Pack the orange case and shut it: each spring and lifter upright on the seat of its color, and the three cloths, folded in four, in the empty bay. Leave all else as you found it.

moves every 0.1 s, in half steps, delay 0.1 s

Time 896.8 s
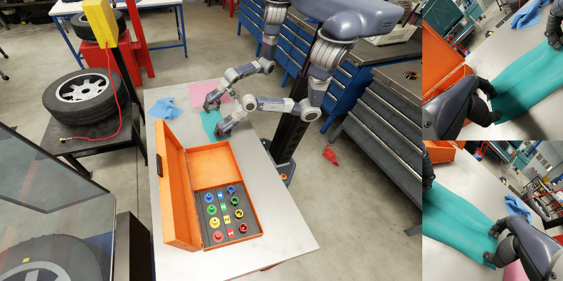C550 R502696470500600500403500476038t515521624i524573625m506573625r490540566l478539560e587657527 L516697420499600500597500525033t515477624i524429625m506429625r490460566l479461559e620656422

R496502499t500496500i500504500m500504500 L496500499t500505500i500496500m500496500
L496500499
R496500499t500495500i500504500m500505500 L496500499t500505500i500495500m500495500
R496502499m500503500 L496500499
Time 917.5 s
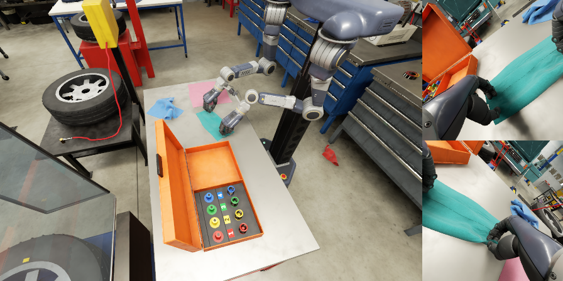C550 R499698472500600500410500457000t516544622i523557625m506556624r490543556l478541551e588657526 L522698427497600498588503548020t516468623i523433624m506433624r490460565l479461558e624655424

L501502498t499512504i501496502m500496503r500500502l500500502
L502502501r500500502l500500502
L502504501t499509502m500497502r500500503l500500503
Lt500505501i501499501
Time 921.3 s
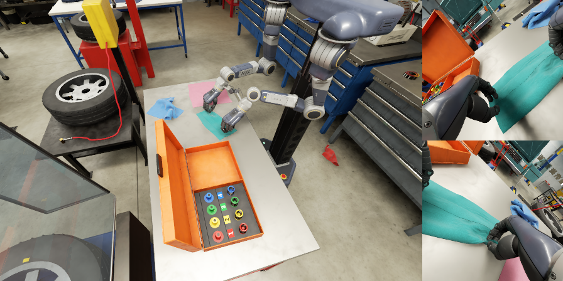C550 R499698472500600500410500457000t516544622i523557625m506556624r490543556l478541551e588657526 L523694428495600497588506546015t515468624i524438625m506438625r490460566l479461560e626655425

L506496505498500503500t500507500i500494500m500494500
L506498505t500502500i500498500m500498500
L508498503499502502500t500507500i500494500m500493500
L508498503499502502500t500501500i500499500m500499500
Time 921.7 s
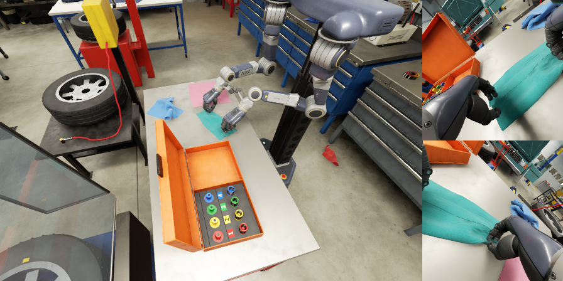C550 R499698472500600500410500457000t516544622i523557625m506556624r490543556l478541551e588657526 L524694429493600497588508546025t515473624i524433625m506433625r490460566l479461560e628654426

L508498503499502502500t500507500i500493500m500494500
L506500505t500502500i500498500m500499500
L505500504500502503500t500507500i500493500m500493500
L506500502t500501500i500499500m500499500
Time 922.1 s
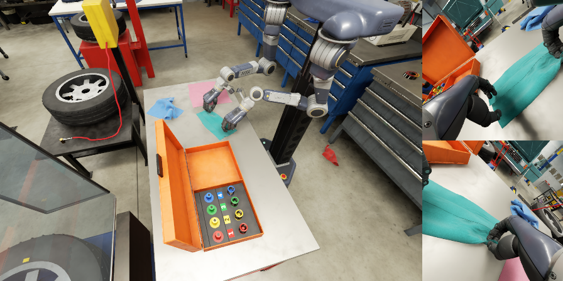C550 R499698472500600500410500457000t516544622i523557625m506556624r490543556l478541551e588657526 L525694429492600496589509545035t515478624i524428625m506428625r490460566l479461560e630653427

L508502503499500502500t500506500i500494500m500494500
L509506505t500501500i500499500m500499500
L508508503t501505500i500495500m500495500
L504510501
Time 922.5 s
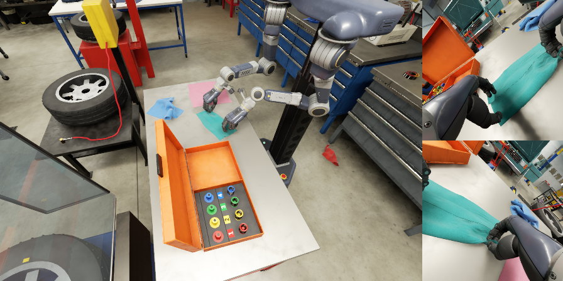C550 R499698472500600500410500457000t516544622i523557625m506556624r490543556l478541551e588657526 L526694430491599496589510544043t514482624i524424625m506424625r490460566l479461560e632653428

hold
L503502500
Lt500501500
hold
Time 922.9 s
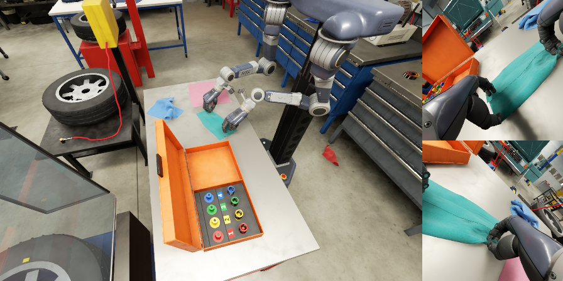C550 R499698472500600500410500457000t516544622i523557625m506556624r490543556l478541551e588657526 L527696430491599496589510544049t515485624i524421625m506421625r490460566l479461560e632652428

hold
L502500501
L500504500
L500504500
hold
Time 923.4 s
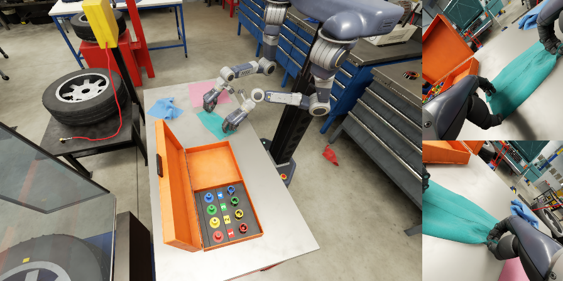C550 R499698472500600500410500457000t516544622i523557625m506556624r490543556l478541551e588657526 L527696430491599496589510544050t515486624i524421625m506421625r490460566l479461560e632652428

L502502501
L502504501
L503506500
L501506498
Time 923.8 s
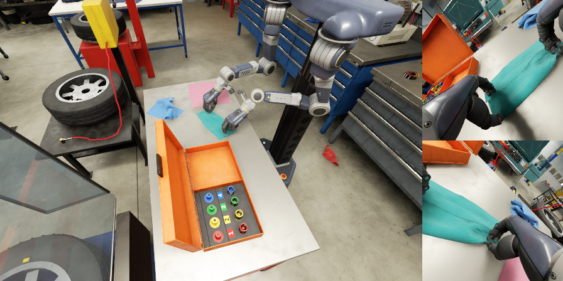C550 R499698472500600500410500457000t516544622i523557625m506556624r490543556l478541551e588657526 L526697430491599496589510544050t515486624i524421625m506421625r490460566l479461560e632652428

L500506500
Lt500498500i500501500m500502500
L503506500t500495500i500502500
L506506499t500499500i500501500m500501500
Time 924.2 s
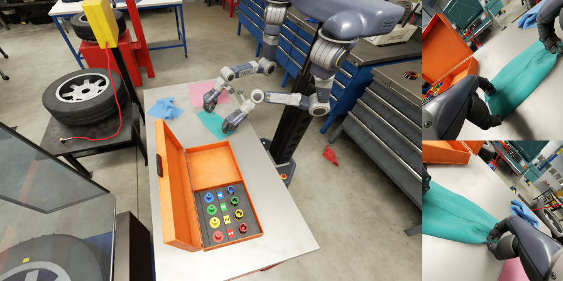C550 R499698472500600500410500457000t516544622i523557625m506556624r490543556l478541551e588657526 L526698430491600496589510544049t515486624i524421625m506422625r490460566l479461560e632652428

L507506501t500497500i500502500m500502500
L506506502t501487498i499506499m500507498r500500498l500500498
L506506502t502477495i499512498m500512497r500500497
L506506502t502472493i499514497m500514496l501500497
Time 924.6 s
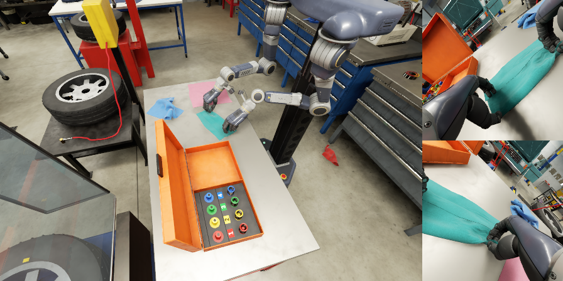C550 R499698472500600500410500457000t516544622i523557625m506556624r490543556l478541551e588657526 L527698431491600496589510544036t515477623i523426625m506427624r490460565l479461559e633652428

L506504502t502479494i499512498m499512497r500500497l501499497
L506502502t499512504i501495502m500496503r500500499l501500500
L506502502i501495503m500494504r500500502l500500502
L504504501t498516506m501495503r500500504l500501504
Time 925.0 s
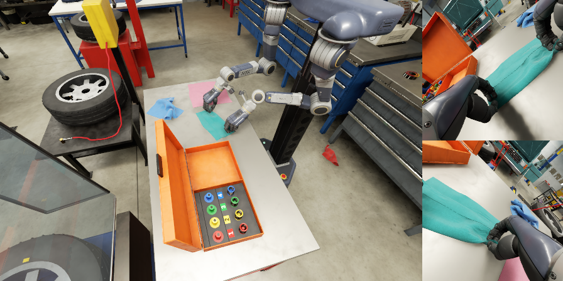C550 R499698472500600500410500457000t516544622i523557625m506556624r490543556l478541551e588657526 L528699431491599496589510544012t516462621i523434624m506435623r490460562l479461557e634652429

L506508502t499505502l500500502
L509510502t500497500i500503499m500504499r500499500l500500499
L510510503t501489498i499508498m499508498r500500497
L509510502t502484495i499511497m499511496l501500497
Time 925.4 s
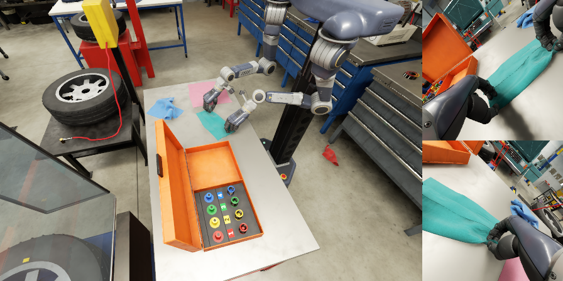C550 R499698472500600500410500457000t516544622i523557625m506556624r490543556l478541551e588657526 L529699432491599496589510544015t516463622i523433625m506434625r490459565l479461558e634651429

Rt503520490 L507508501t502483493i499511497m499511496r500500497
L506506502t502485493i499509497m500511496r500500497l501499497
L508506503t501488495i499509497
L509508505r500500497l500500498
